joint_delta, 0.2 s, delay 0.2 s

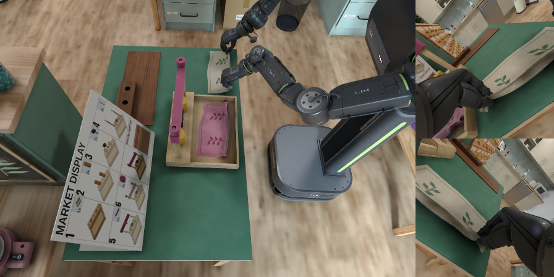R joints 78 49 -115 92 30 -38 81, 576 -252 791, 4 0 -100, 100 3 4, 0, tips 12 30 105, 20 37 104, 6 40 105, -9 34 54, -18 33 49. L joints 57 5 -85 72 19 -70 80, 571 -59 791, 5 0 -100, -100 -3 -5, 0, tips 12 -31 106, 21 -40 105, 5 -40 106, -8 -34 54, -18 -33 49. Torso joints 727. Base. Camera 659 665 1644, -2 -47 -88, -100 -4 4

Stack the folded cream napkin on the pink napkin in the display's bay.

R502513510523480487509500t502520493i498495497m498492496r500500497l501500497 L503508502527488485508501t502481494i497508497m499509495r500500497l501500497 B500500500
